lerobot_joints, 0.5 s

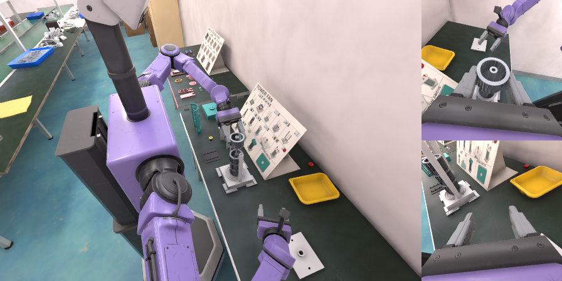R joints 55 100 86 127 162 26 -119, 390 -255 111, 47 75 -46, 85 -53 0, 68. L joints 110 60 60 132 138 28 -71, 368 11 247, -3 -88 -47, -100 2 1, 56. Torso joints 727. Base. Camera 113 -530 812, 19 70 -69, 94 -33 -7
{"right_j1.pos": 54.7, "right_j2.pos": 100.3, "right_j3.pos": 86.1, "right_j4.pos": 127.1, "right_j5.pos": 161.9, "right_j6.pos": 26.1, "right_j7.pos": -119.0, "right_grip.pos": 72, "left_j1.pos": 109.7, "left_j2.pos": 60.4, "left_j3.pos": 60.4, "left_j4.pos": 131.9, "left_j5.pos": 137.6, "left_j6.pos": 28.0, "left_j7.pos": -70.6, "left_grip.pos": 59, "t1.pos": 726.8, "forward.pos": 0.0, "left.pos": 0.0, "turn_left.pos": 0.0}

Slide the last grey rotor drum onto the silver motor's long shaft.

{"right_j1.pos": 54.7, "right_j2.pos": 100.3, "right_j3.pos": 86.2, "right_j4.pos": 127.1, "right_j5.pos": 161.9, "right_j6.pos": 26.0, "right_j7.pos": -118.9, "right_grip.pos": 72, "left_j1.pos": 104.2, "left_j2.pos": 59.5, "left_j3.pos": 60.1, "left_j4.pos": 130.5, "left_j5.pos": 137.1, "left_j6.pos": 25.6, "left_j7.pos": -74.0, "left_grip.pos": 49, "t1.pos": 726.8, "forward.pos": 0.0, "left.pos": 0.0, "turn_left.pos": 0.0}
